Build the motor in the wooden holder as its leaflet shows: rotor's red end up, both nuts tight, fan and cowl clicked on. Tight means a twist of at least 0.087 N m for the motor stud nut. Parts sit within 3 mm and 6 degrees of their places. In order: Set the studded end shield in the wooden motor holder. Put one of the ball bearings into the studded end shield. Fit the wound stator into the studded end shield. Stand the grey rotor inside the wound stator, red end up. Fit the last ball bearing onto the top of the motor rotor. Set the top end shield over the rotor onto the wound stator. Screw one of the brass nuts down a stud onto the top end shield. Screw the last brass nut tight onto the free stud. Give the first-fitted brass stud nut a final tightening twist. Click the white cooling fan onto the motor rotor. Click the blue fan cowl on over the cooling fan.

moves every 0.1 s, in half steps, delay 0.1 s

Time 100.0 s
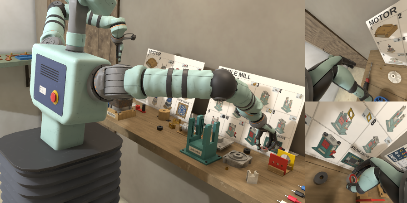C519 R616638547501600500597499524026t513519604i518557605m503558605e553565487 L461589683500600500513500401081t513510603i518411604m503410605e390532656

R454440485
R460460487
R472480490
R484494494
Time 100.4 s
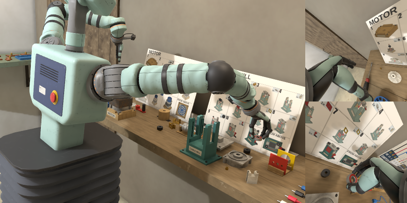C519 R607627544501600500597499524026t513519604i518557605m503558605e550557478 L461589683500600500513500401081t513510603i518411604m503410605e390532656

hold
hold
hold
R496496500
B500503500
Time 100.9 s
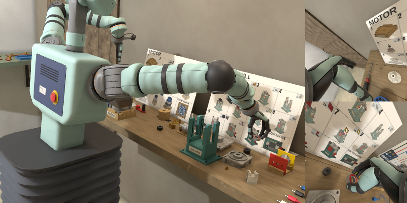C519 R606628544500600500597500524026t513519604i518557605m503558605e549557477 L461589683500600500513500401081t513510603i518411604m503410605e390532656

B500513500
B499526500
B499538500
B498548500
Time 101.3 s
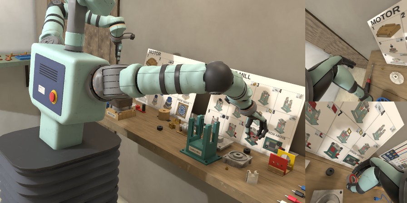C519 R604629547500600501597500524026t513519604i518557605m503558605e545556481 L459589685499600500512500401081t513510603i518411604m503410605e386532660

B498556500
B498560499
B498560499
B498557500
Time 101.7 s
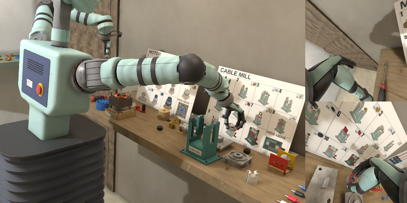C519 R586627565500600500597500524026t513519604i518557605m503558605e529556498 L441589704500600500512500401081t513510603i518411604m503410605e369532678

B499550500
B499541500
B499530500
B499516500
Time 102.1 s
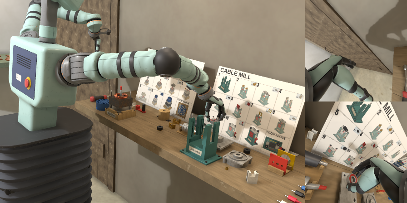C519 R570627582501600500597500524026t513519604i518557605m503558605e514557514 L425590721500600499512499401081t513510603i518411604m503410605e355532694

hold
hold
hold
hold
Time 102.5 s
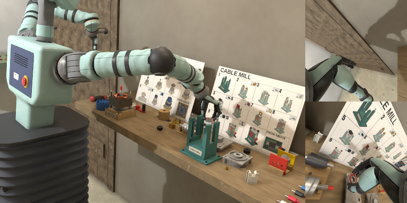C519 R568628584500600500597500523026t513519604i518557605m503558605e511557517 L424589723500600500512500401081t513510603i518411604m503410605e352532697

hold
hold
hold
hold
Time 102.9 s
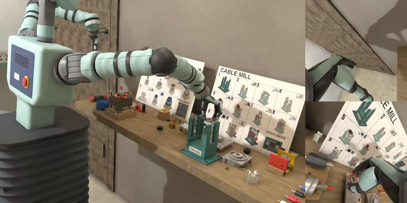C519 R568627584500600500597500524026t513519604i518557605m503558605e511557517 L423589723500600500512500401081t513510603i518411604m503410605e352532697

hold
R489494505
R476490515500502500500
R455484528500504500500
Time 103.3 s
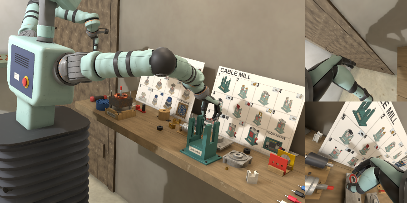C519 R567627584500600500597500524026t513519604i518557605m503558605e511556517 L424589723500600500512500401081t513510603i518411604m503410605e352532697

R436478538500506500500
R424474545500508500500
R415474551500508500500
R412476554498508501500
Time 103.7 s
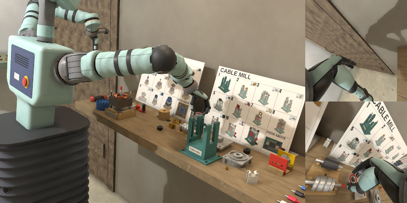C519 R555624592500600500598500519026t513519604i518557605m503558605e511554519 L423589723500600500512500401081t513510603i518411604m503410605e352532697

R414476554498508501500
R414474554498508501500
R411474553498508501500
R411476553500508500500
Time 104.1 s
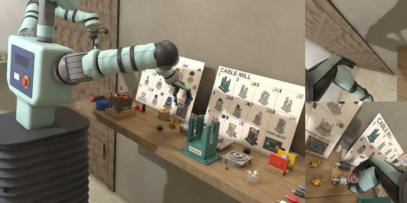C519 R537619604501600499599499513026t513519604i518557605m503558605e513552530 L424589723500600500512500401081t513510603i518411604m503410605e352532697

R411476553500508500500
R412476554498508501500
R412476554498508501500
R413478552500508500500
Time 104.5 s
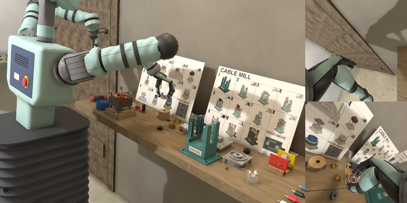C519 R517614617501600499600499507026t513519604i518557605m503558605e514548547 L423589723500600500512500401081t513510603i518411604m503410605e352532696

R413478552500508500500
R413480552501508502500
R413482552501508502500
R413482552498508501500
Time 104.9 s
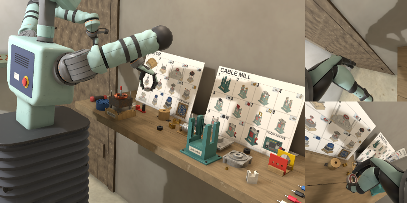C519 R499610629501600499600499500026t513519604i518557605m503558605e509543567 L423589723500600500512500401081t513510603i518411604m503410605e352532696

R413484552498508501500
R413488552500508500500
R417492550502508499500
R430502540503506501500
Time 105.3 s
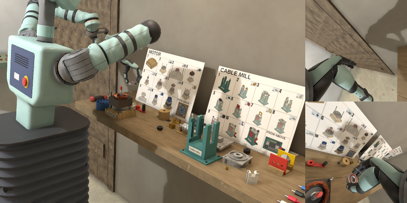C519 R479607641501600497600499494026t513519604i518557605m503558605e497541587 L423589723500600500512500401081t513510603i518411604m503410605e352532696

R449512528501504502500
R473518514
R492518501
R501510497
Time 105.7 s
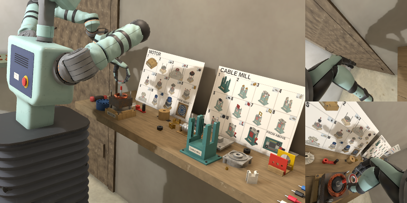C519 R468610649501600497599499490026t513519604i518557605m503558605e489543598 L423589723500600500512500401081t513510603i518411604m503410605e352532696

hold
hold
R498498496
hold
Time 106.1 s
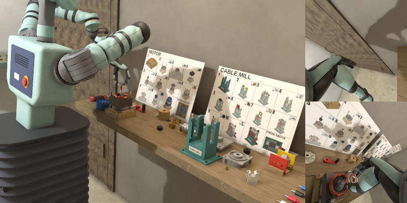C519 R468612649501600498600499490026t513519604i518557605m503558605e489544598 L423589723500600500512500401081t513510603i518411604m503410605e352532696

R502498499
R505502502500502500500
R503506501e504516505
R499510498i499495499m501497499
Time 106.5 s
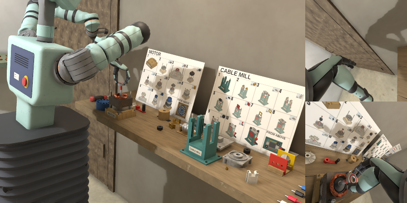C519 R468612649500600498599499490026t513519604i518557605m503558605e489545598 L423589723500600500512500401081t513510603i518411604m503410605e352532696

R498512496
R500512496
hold
hold
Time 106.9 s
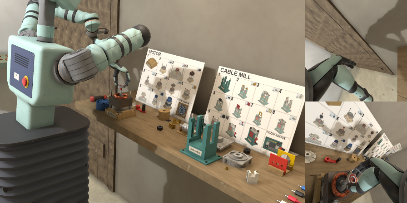C519 R468615649500600498599499489026t513518605i517557605m504558605e489548599 L423589723500600500512500401081t513510603i518411604m503410605e352532696

hold
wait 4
R500504496
R500510496
R501520497
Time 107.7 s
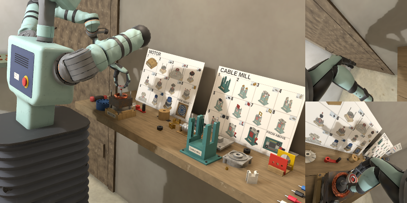C519 R468616649501600498599499489026t513518605i517557605m504558605e490548599 L423589723500600500512500401081t513510603i518411604m503410605e352532696

R501528497
R498532496
R498532496
R501524497
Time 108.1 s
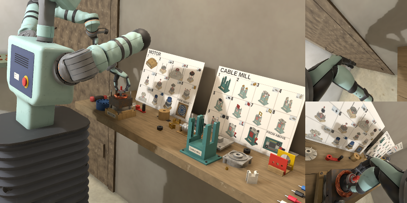C519 R468622649501600497599499489026t513518605i517557605m504557605e490552600 L423589723500600500512500401081t513510603i518411604m503410605e352532696

R501512497
R498504496
hold
hold
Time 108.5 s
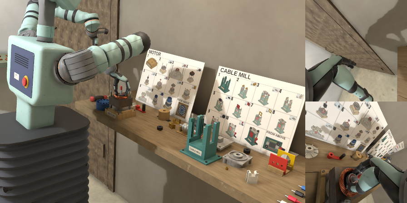C519 R468626649501600498599499489026t513518605i517557605m504557605e490555601 L423589723500600500512500401081t513510603i518411604m503410605e352532696

hold
Rt500504499i500498499m500499499
Rt500501500i500500501m500500501
Rt500499500i500501500m500501500
